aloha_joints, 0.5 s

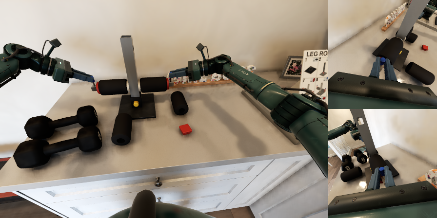R joints 76 30 -67 49 -40 61 -76, 670 -116 173, 27 92 -27, 96 -28 0, 14. L joints 86 41 -76 51 -53 67 -65, 668 241 175, 36 -73 -58, -91 -42 -3, 13. Torso joints 418. Base. Head -7 40. Camera 114 -10 441, 76 -9 -64, -12 -99 0
[1.494, 0.718, -1.324, 0.884, -0.923, 1.167, -1.136, 0.12, 1.320, 0.530, -1.162, 0.855, -0.700, 1.065, -1.335, 0.12, 0.418, 0.000, 0.000, 0.000, -0.120, 0.699]

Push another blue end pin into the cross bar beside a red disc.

[1.482, 0.718, -1.323, 0.883, -0.923, 1.160, -1.145, 0.00, 1.310, 0.527, -1.160, 0.848, -0.701, 1.065, -1.347, 0.00, 0.418, 0.000, 0.000, 0.000, -0.121, 0.699]
